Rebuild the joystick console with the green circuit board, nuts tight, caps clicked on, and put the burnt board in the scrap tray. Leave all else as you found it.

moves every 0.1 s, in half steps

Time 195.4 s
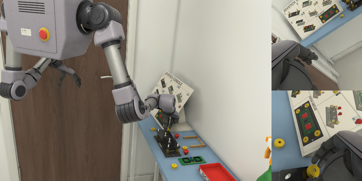C520 R553659536499600499553501585029t515525624i522568625m505570626r488542560l473539554e498596448 L407621577500600500406500465096t515512623i526395624m505394625r484394622l460398603e365601499

R498500505501614497500r500499505l500499504
R500500504498618496500r500499505l500500503
R502500504498620496500
R502500504499618498500
R504500503497616499500
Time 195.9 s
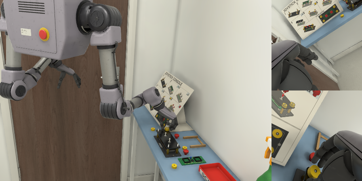C520 R553659537499600501600501493030t515525625i522569625m505570626r489541566l473538559e483602470 L407621578500600500406500465096t515512623i526395624m505394625r484394622l460398603e366601499

R504498503497616499500
R501498502497588499500
R498498501497540499500
hold
R499500498
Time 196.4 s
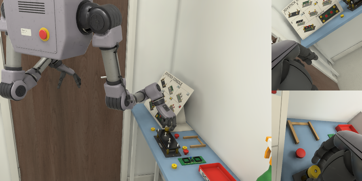C520 R553659537500600500578500437030t515525625i522569625m505570626r489541566l473538559e486600487 L407621577500600500406500465096t515512623i526395624m505394625r484394622l460398603e365601499

Rt500501500m500499500
Rt500505500i500497500m500496500
R500500500497498499500t500506500i500495500m500495500
Rt500506500m500494500
R500500500500498500500t500501500i500495500m500494500
